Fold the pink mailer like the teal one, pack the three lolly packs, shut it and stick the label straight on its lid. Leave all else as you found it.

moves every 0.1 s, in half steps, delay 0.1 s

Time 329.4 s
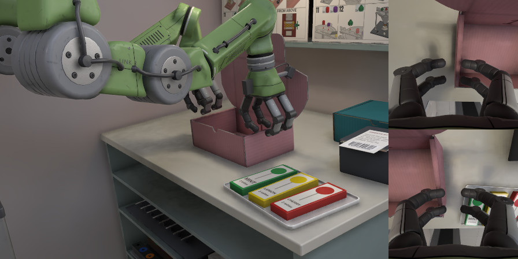C517 R536585488504600503554500416026t519479630i518521630m482521631r482480629e482534429 L499582545505600503555500416026t518521630i518479631m482479631r482521631e432540504

R498530499t500498500 L494526501
R498540496t500499500i500497499m500496498r500501501 L498530499
R497546493t500501500i500493497m500492496r500504501 L500534500
R497546493t500502501i500490496m500490496r500506502 L499544502
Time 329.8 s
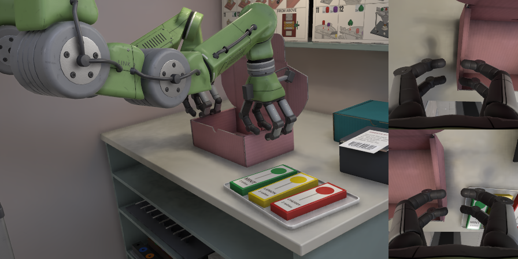C517 R535586488504600505554502416021t519482626i518518629m482518629r482483624e482535429 L499585544506600503555499416025t518520628i518479631m482479631r482519626e433541504

R498536492i500494498m500495498r500504503 L498548503t500502503r500503506
R501514491t500500503i500499500m500500501r500501505 L497546505r500504508
R502490494494500498500t500499504i500503502m500504502r500498506 L494538505r500504508
R502470497500500493500t500498503i500505502m500505502r500497504 L494516505t500503504i500503499m500503499r500504507
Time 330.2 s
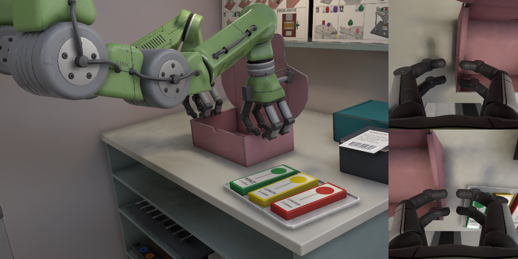C517 R535585486504600504554501416015t519483629i518514628m482514628r482485628e482534429 L500586544507600502554498416023t518518626i518479631m482479631r482517623e432542504

R504456498505498486500t500496502i500507503m500507502r500494503 L493494507502500504500t500501503i500506497m500507497r500501505
R500454493508498481500 L491474506507500497500t500499502i500506497r500500504
R495458489511500481500 L489458505511500488500i500503499m500503499
R492474490508500488500 L484450501512500482500t500503502i500495502m500495502r500503502
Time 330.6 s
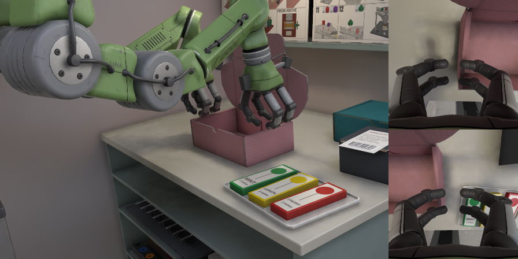C517 R536576486516598510554500416025t519479631i518520631m482520630r482480630e476535424 L499581546509599505554499416017t518518629i518485628m482485628r482518628e430541503

R496490492 L486456500514500483500r500503502
L493476500510500490500
hold
hold
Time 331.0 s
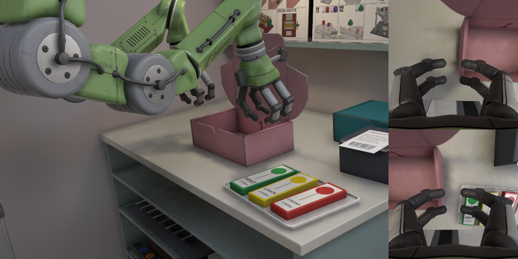C517 R536575485517598511554500416026t519479631i518521631m482521630r482479630e476535423 L497575546518598512554500416026t518521631i518479630m482480630r482520630e426542500

hold
hold
hold
R493498495 L495496497
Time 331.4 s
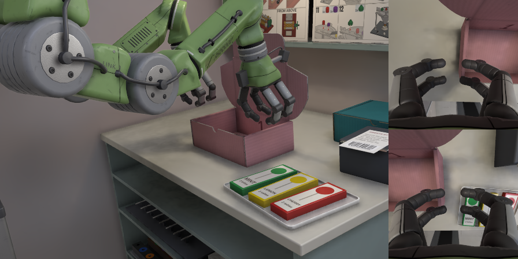C517 R536575485517598511554500416026t519479631i518521631m482521630r482479630e476535423 L497575546517598512554500416027t518522631i518479630m482480630r482520630e426542500

R495498494 L493496495
L493498495
hold
hold
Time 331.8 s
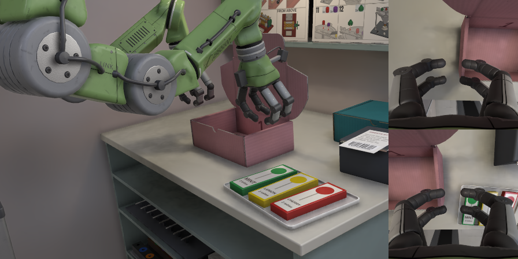C517 R535575485517598511554500416026t519479631i518521631m482521630r482479630e475535422 L496575546517598512554500416027t518522631i518479630m482480630r482520630e425542500

hold
hold
Rt500498503i500503503m500503503r500497503
Rt500487511i500515512m500515512r500485512 L498498499
Rt500469516i500534517m500534517r500466517
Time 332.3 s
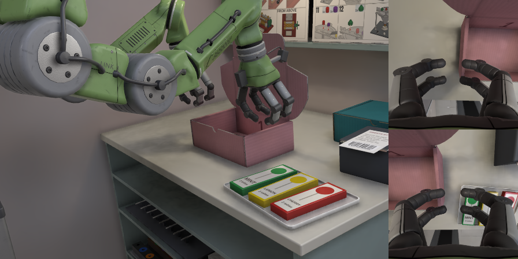C517 R535575485517598511554500416030t519477633i518522633m482523632r482477633e475535422 L496575546517598512554500416027t518522631i518479630m482480630r482520630e425542500

Rt500460512i500543512m500543512r500457512
Rt500467505i500537504m500536504r500464504
Rr500480499
Rt500489498i500509498m500509498r500491498
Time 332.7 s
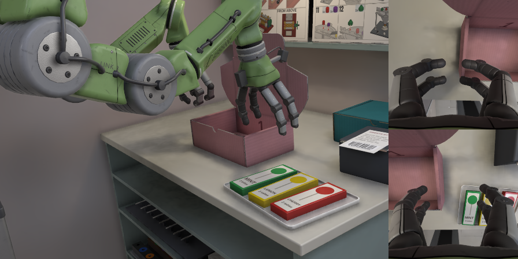C517 R535575485517598511554500416124t519432648i518572648m482571647r482429647e475535422 L496575546517598512554500416027t518522631i518479630m482480630r482520630e425542500

Ri500502499m500503499r500497499
Rt500496499
Rt500499500m500499500r500501500e498488499 Lt500498500e497490498
R484496509t500511500i500494500m500493500r500506500 L502498497497490498500i500501500m500501500r500499500
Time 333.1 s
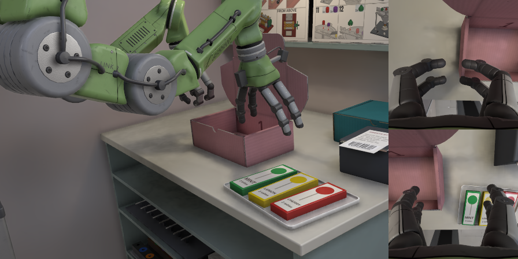C517 R535575485517598511554500416126t519426646i518574647m482574646r482426647e475534422 L496575546517598512554500416026t518521631i518479630m482480630r482520630e425541500

R463492523t500513500i500489500m500488500r500512500 L506496495495476494500t500495498i500506498m500505498r500494498
R459494511499502502500t500511500i500489500m500488500r500511500 L506496495493468493500t500498500i500502500m500502500r500498500
R472494484495506507500t500507500i500490500m500488500r500511500 L508494496491466492500t500498499i500504499m500504499r500496499
R491500457496508509500t500505500i500489500m500488500r500511500 L509494494491464492500t500495498i500508497m500508497r500492497
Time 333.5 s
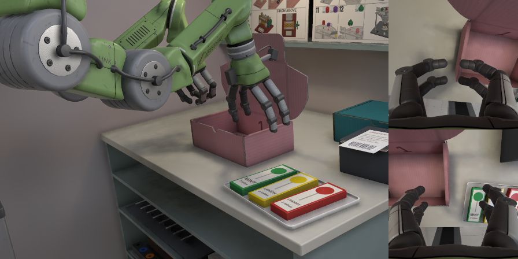C517 R529573486516598509553499415104t519441647i518561647m482559647r482440647e473533422 L498574545520597510571493430019t518518630i518483630m482483630r482517630e425542500

R504504442496508509500t500505500i500489500m500488500r500511500 L510494492491464492500t500500499i500502500m500502500r500498500
R511504435496506509500t500505500i500490500m500488500r500511500 L510494492493466493500t500502502i500497502m500497502r500503502
R513506436493506510500t500507500i500489500m500488500r500511500 L512494494494466491500t500503502
R513508439493508510500t500508500i500489500m500489500r500511500 L509494494492464490500
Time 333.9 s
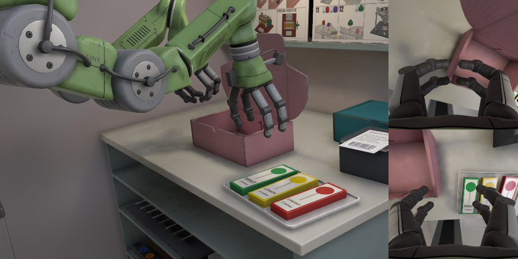C517 R530574474510599506549501413087t519447647i518549647m482546647r482452647e472532417 L501573544522597510585486449017t518517630i518484630m482484630r482516630e426543500

R512512440493508510500t500508500i500489500m500495500r500510500 L508494496491464492500
R508524452495506507500t500508500i500496500m500496500r500505500 L507494497491466492500
R504546473498502503500t500509500i500495500r500504500 L507494497493466493500
R501542488t500504500i500499500m500499500r500501500 L506496499493466493500
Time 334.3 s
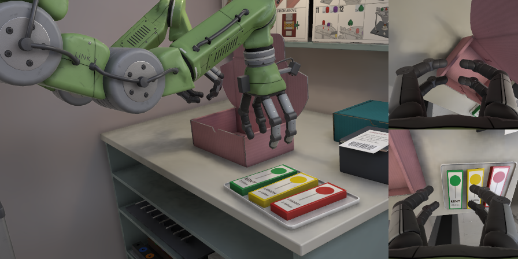C517 R532579463504600502544500410066t519457647i518539647m482538647r482462647e471533414 L503572543526596511594477475020t518518631i518482631m482482631r482518631e427544500

R498518496t500503500i500490499m500491499r500509499 L504496501491466492500
Rt500502500i500499500m500499500r500501500 L504492505491464492500
Rt500506499i500494499m500494499r500506499 L504488512492464490500
Rt500503500i500503500m500503500r500497500 L501482527492466490500
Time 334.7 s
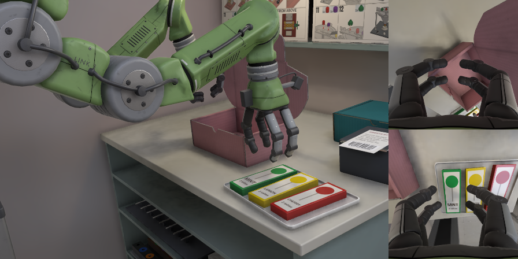C517 R532583462503600502544500410056t519462647i518534647m482534646r482467647e471534414 L504571544529595512596471502020t518518631i518482631m482482631r482518631e427546501

Rt500501500 L491480545491466489500
L488478557492466487500
L486478559494466488500
L486478559492466490500
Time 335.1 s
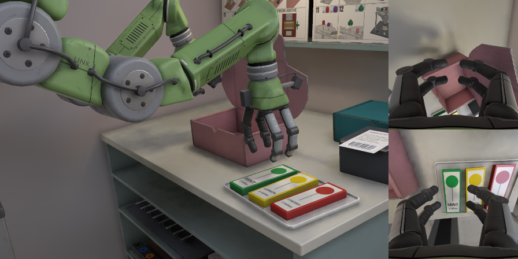C517 R532583463504600502544500410056t519464647i518536647m482536646r482465646e471534414 L503566556534593515587463532020t518518631i518482631m482482631r482518631e428545505

L490478556492466490500
L499480548487474494500
L507486536480486501500
L513490526473498508500
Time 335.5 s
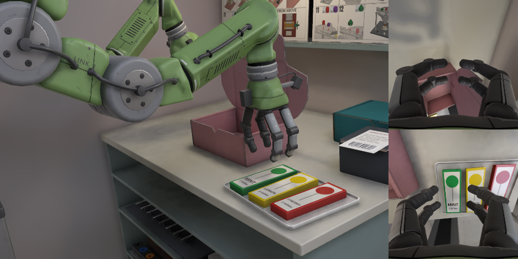C517 R532583463504600502544500410056t519464647i518536647m482536646r482464646e471534414 L503562567535593511578464551020t518518631i518482631m482482631r482518631e432542513

L516490519469504510500
L520490516466506511500
L521490515466506511500
L523490513468506512500
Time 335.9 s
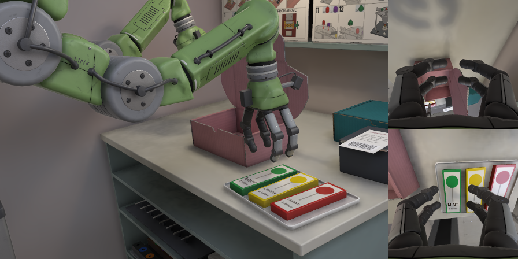C517 R532583463504600502544500410056t519464647i518536647m482536646r482464646e470534414 L506561570528595489582482555020t518518631i518482631m482482631r482518631e442530526

L523492513468506512500
L516492509474504509500
L506496502
L498498499
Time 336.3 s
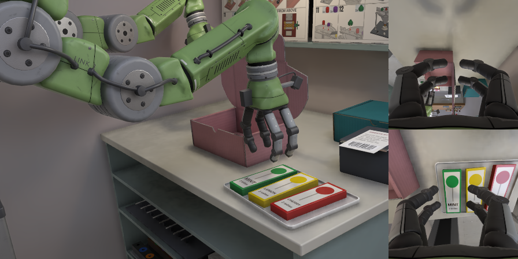C517 R532583463504600502544500410056t519464647i518536647m482536646r482464646e470534414 L511560572520593468584501554020t518518631i518482631m482482631r482518631e448519536

hold
hold
hold
R501500498
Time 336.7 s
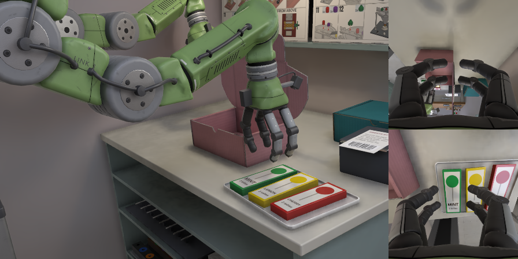C517 R532583463504600502544500410056t519464647i518536647m482536646r482464646e470534414 L510560572520593469584500554020t518518631i518482631m482482631r482518631e448520536

R504502501 L503500499
hold
hold
hold
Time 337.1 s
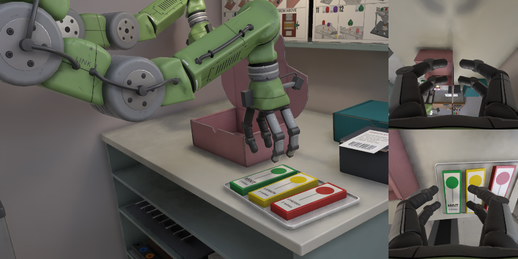C517 R533584463503600502544500410056t519464647i518536647m482536646r482464646e471534414 L511560573520593468584500554020t518518631i518482631m482482631r482518631e449520536

R495500497500500500500r500499500
R485516497498500503500t500499500i500501500m500501500
R475534497497500505500
R475540497
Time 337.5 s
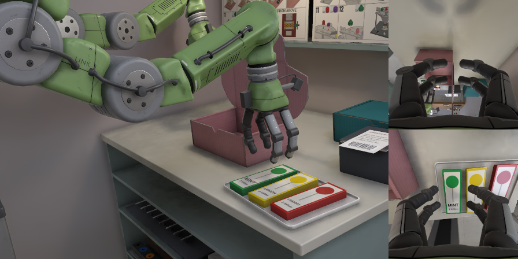C517 R531586463502600501544500410057t519464646i518536647m482536646r482464646e470535413 L511560572520593469584500554020t518518631i518482631m482482631r482518631e448520536

R481538496498500503500
R491534496
R496530499
R495522504
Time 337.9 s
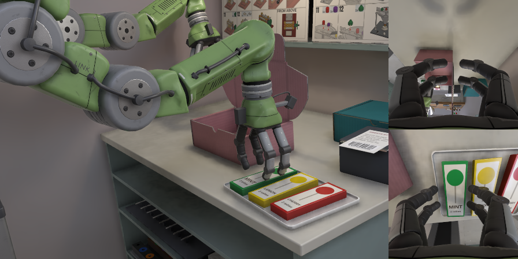C517 R527595463500600499545499410057t519463646i518537647m482536646r482464646e469538413 L511560572520593469584500554020t518518631i518482631m482482631r482518631e448520536

R493512507
R494506505
hold
hold
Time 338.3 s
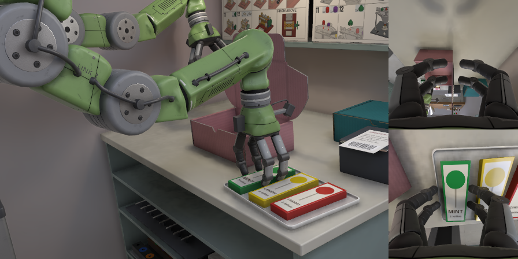C517 R527597464500600499544499410058t519463646i518537647m482537646r482464646e469539413 L511560572520593469584500554020t518518631i518482631m482482631r482518631e448520536

Rt500503500i500497500m500498500r500503500
Rt500505500i500495500m500495500r500505500
hold
Rt500499500i500495500m500495500r500505500
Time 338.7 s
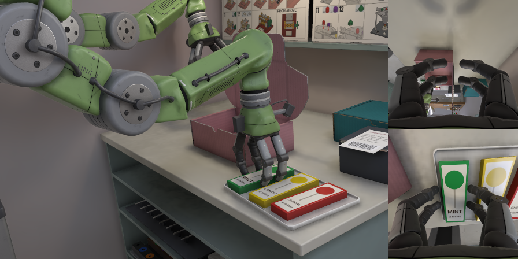C517 R527597464500600499545499410050t519467647i518533647m482533646r482467647e469539413 L511560572520593469584500554020t518518631i518482631m482482631r482518631e448520536

Ri500495500m500496500r500505500
Ri500495500m500496500r500505500
Ri500495500m500496500r500501500
Rt500503500i500496499m500497500r500504499
Rt500507499i500492498m500492498r500509498
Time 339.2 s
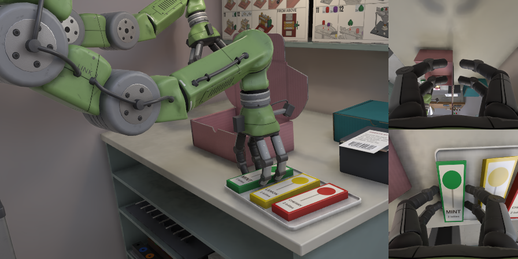C517 R527597464500600499544499410048t519465647i518529647m482530646r482468647e469539413 L511560572520593469584500554020t518518631i518482631m482482631r482518631e448520536

Rt500510498i500487496m500488497r500515496
Rm500488497r500515496
Ri500487497
R499492497
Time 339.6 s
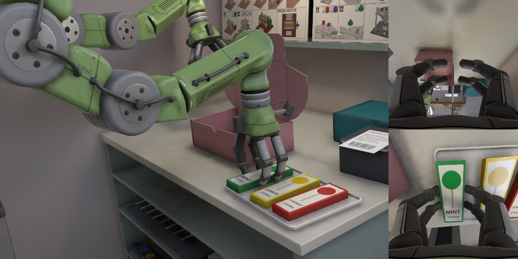C517 R527597464500600499544499410043t519469646i518528646m482528646r482469646e469539413 L511560572520593469584500554020t518518631i518482631m482482631r482518631e448520536

R499464497500504500500m500488497r500514497
R499434502500512500500
R498422511500516500500
R497426522500518500500
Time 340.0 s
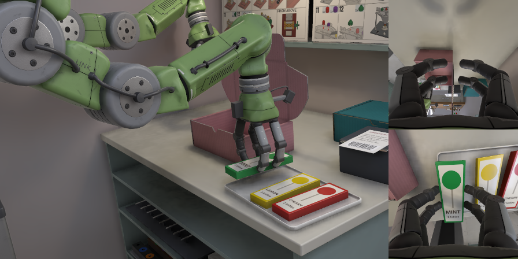C517 R526583466500600500536499407043t519469646i518527646m482528646r482469646e470535414 L511560572520593469584500554020t518518631i518482631m482482631r482518631e448520536

R494444547500524500500
R493464573500532500500
R492478589500534500500
R489486597502534501500
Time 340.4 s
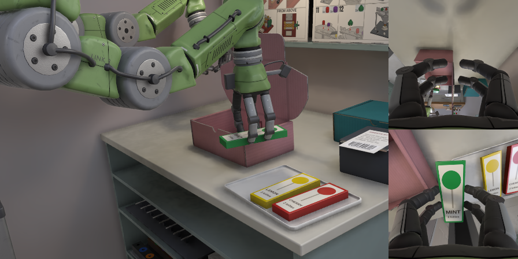C517 R525576482500600499514499401043t519469646i518527646m482528646r482469646e476531423 L511560572520593469584500554020t518518631i518482631m482482631r482518631e449520536

R488492599502534501500
R489494597503532499500
R489498597503530499500
R491502598501530498500
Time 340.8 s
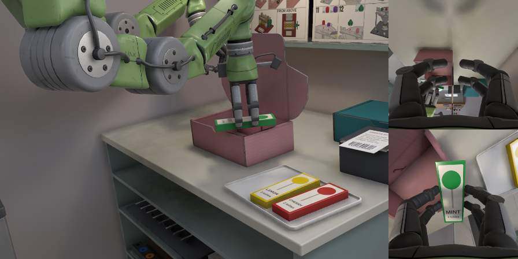C517 R523576504500600499489499401043t519469646i518527646m482528646r482469646e482530439 L511560573520593469584500554020t518518631i518482631m482482631r482518631e448520536

R491502598501530498500 L498498496
R491502591503528499500
R494502554504518501500
R499500516
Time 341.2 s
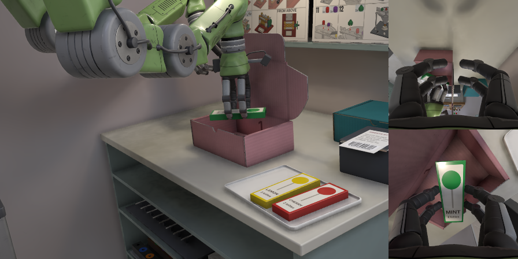C517 R522576520500600499473499404043t519469646i518527646m482528646r482469646e485526453 L511560573520593469584500554020t518518631i518482631m482482631r482518631e448520535

hold
hold
hold
hold
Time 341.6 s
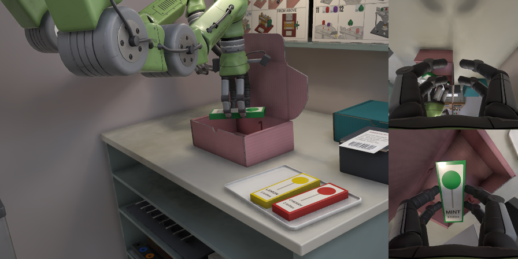C517 R522576520500600500473500404043t519469646i518527646m482528646r482469646e485527453 L511560572520593469584500554020t518518631i518482631m482482631r482518631e448520535

R500534500
R500566500
R499576497501500498500
R499568494
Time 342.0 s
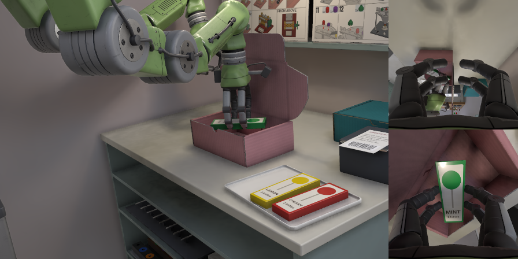C517 R522590520500600500473500404043t519469646i518527646m482528646r482469646e485531452 L511560573520593468584500554020t518518631i518482631m482482631r482518631e448520536

R499556494
R501540496t500505499i500491498m500491498r500511498
R499522497t500502500i500497500m500497500r500504500
Rt500499500i500501500m500501500r500499500
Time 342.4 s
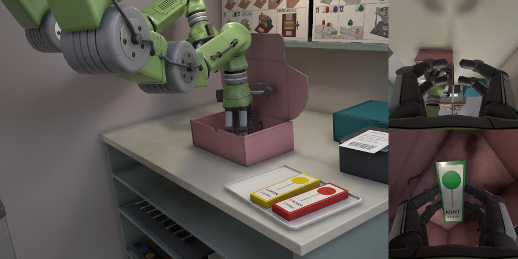C517 R522597520500600500473500404044t519468646i518528647m482529646r482469646e485534452 L511560572520593469584500554020t518518631i518482631m482482631r482518631e448520535

Rt500499500i500501500m500501500r500499500
Rt500498500i500501500m500502500r500498500
Rt500498500i500502500m500502500r500498500
Rt500496500i500504500m500504500r500496500
Rt500497500m500503500r500497500
Rt500499500i500506500m500504500
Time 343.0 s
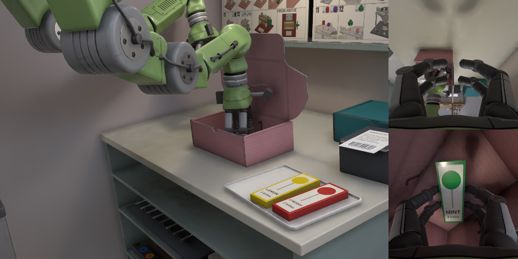C517 R522597520500600500473500404054t519463646i518533647m482533646r482464646e485535452 L511560572520593469584500554020t518518631i518482631m482482631r482518631e448520536

Rm500504500
R499492497r500499500
R499458497
R499422494
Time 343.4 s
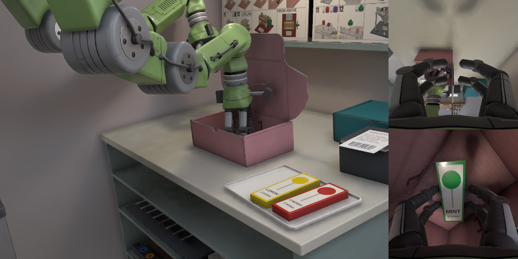C517 R522591520501600501473501404057t519464646i518537647m482536646r482464646e485534452 L511560573520593468584500554020t518518631i518482631m482482631r482518631e448520536

R500406486
R505414472500498500500
R513438446498484499500
R519466419498470499500
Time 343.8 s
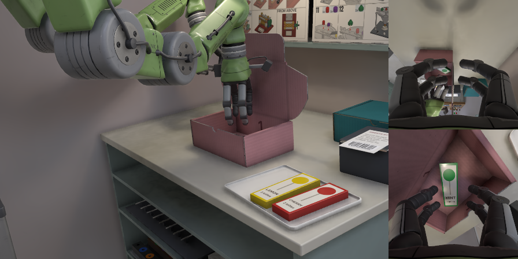C517 R524576512502600501481501402057t519464646i518537647m482537646r482463646e484529448 L511560573520593468584500554020t518518631i518482631m482482631r482518631e448520536

R523486399498466499500
R525496393498464499500
R526502392498464499500
R525502393498466499500
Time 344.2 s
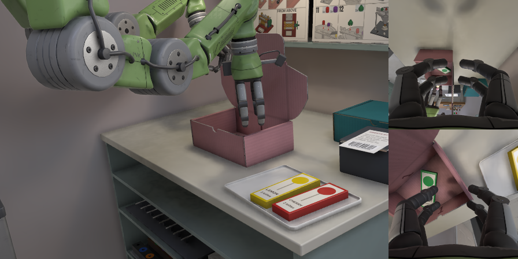C517 R529575493502600502504501400057t519464646i518537647m482537646r482463646e481532432 L511560572520593468584500554020t518518631i518482631m482482631r482518631e448520536

R525502393498468499500
R526502392498468499500
R526502392498468499500
R526502392497468498500
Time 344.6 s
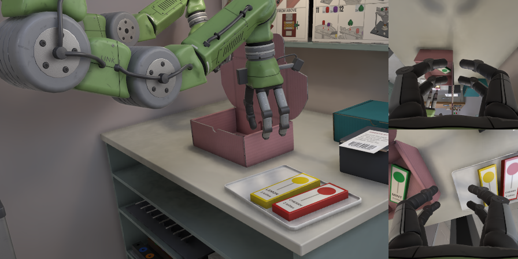C517 R535576467503600502530501405057t519464646i518537647m482537646r482463646e476532419 L511560572520593468584500554020t518518631i518482631m482482631r482518631e448520536

R525504393497468498500
R524510402498468499500
R516532434498476499500
R507548468498484499500
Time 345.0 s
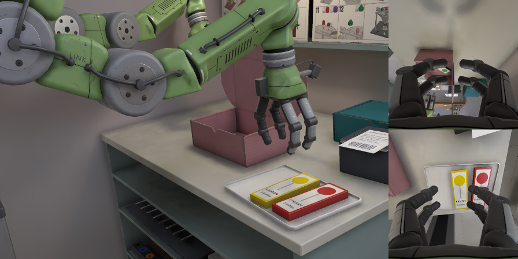C517 R540580450503600503549501413057t519464646i518537647m482537646r482463646e472532412 L511560572520593469584500554020t518518631i518482631m482482631r482518631e448520536

R500536490
hold
R498500499
hold
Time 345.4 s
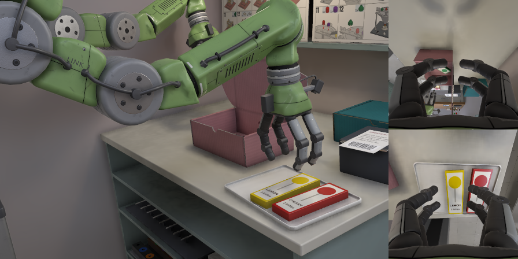C517 R540584450504600502550500414057t519464646i518537647m482537646r482463646e471534411 L511560572520593469584500554020t518518631i518482631m482482631r482518631e448520536

hold
hold
R487516491499500502500t500499500r500499500
R477534484497498505500
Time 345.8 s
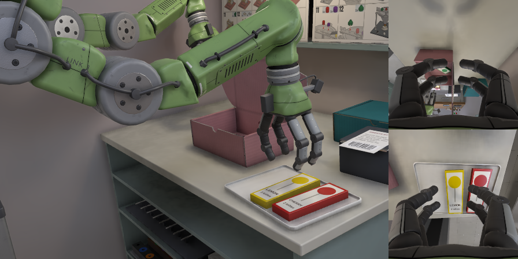C517 R538586448503600501551500414058t519463646i518537647m482537646r482463646e470535411 L511560572520593469584500554020t518518631i518482631m482482631r482518631e448520536

R477540484498498506500
R484540489499500504500
R490536493499500502500
R494532498
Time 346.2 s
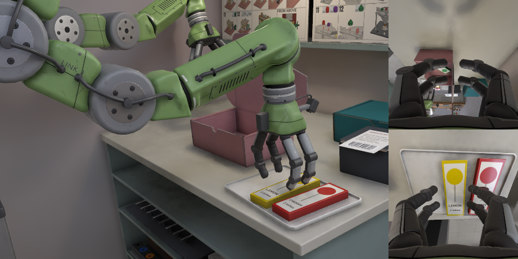C517 R535594447500600500551500414058t519463646i518537647m482537646r482463646e468538409 L511560572520593469584500554020t518518631i518482631m482482631r482518631e448520536

R495522504
R495512507
R495504504
hold
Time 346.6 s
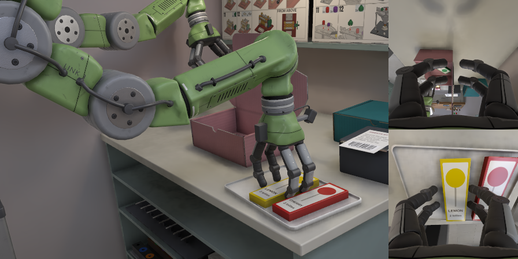C517 R534597448500600500551500414058t519463646i518537647m482537646r482463646e467539409 L511560572520593469584500554020t518518631i518482631m482482631r482518631e448520536

hold
Rt500502500i500497500m500498500r500503500
Rt500505500i500495500m500495500r500505500
Ri500495500
Rt500504500i500495500m500495500r500505500
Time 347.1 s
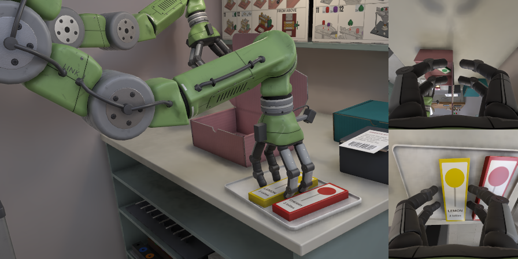C517 R534597448500600500551500414050t519467646i518533647m482533646r482466646e467539409 L511560572520593469584500554020t518518631i518482631m482482631r482518631e448520536

Rt500504500i500495500m500496500r500505500
Rt500504500i500495500m500496500r500505500
Rt500500501i500499500m500499500r500501500
Rt500503499i500494498m500494499r500506499
Rt500507498i500488497m500489498r500511498
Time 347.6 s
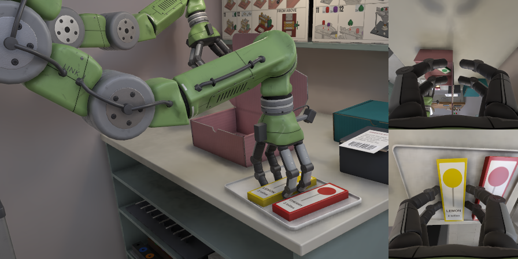C517 R534597448500600500551500414046t519469647i518531647m482531646r482469647e467539409 L511560572520593469584500554020t518518631i518482631m482482631r482518631e448520536

Rt500510498i500486497m500486497r500514497
R498494499500502500500t500509498i500487497
R498462499500508500500m500488497
R499430502500514500500
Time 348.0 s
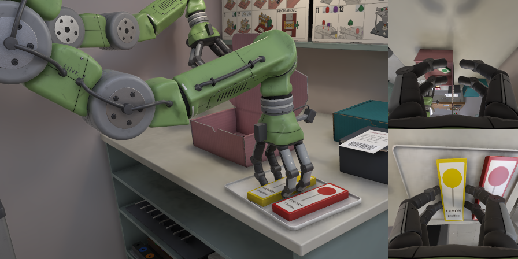C517 R534596448500600500550500413043t519470646i518529646m482529646r482470647e467538409 L511560572520593469584500554020t518518631i518482631m482482631r482518631e448520536

R497418512500518500500
R492424529500522500500
R488446560500526500500
R483470588499530502500
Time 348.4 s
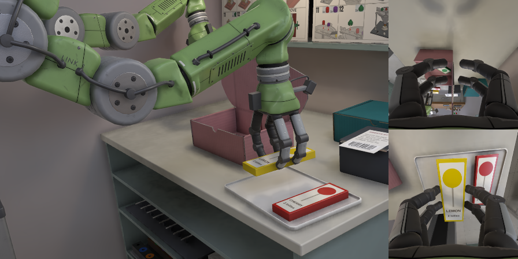C517 R533579455501600500534500406043t519470646i518529646m482529646r482470647e471533412 L511560572520593469584500554020t518518631i518482631m482482631r482518631e448520536

R480482600499530502500
R480488603502530501500
R480492603503530499500
R479494602503530499500
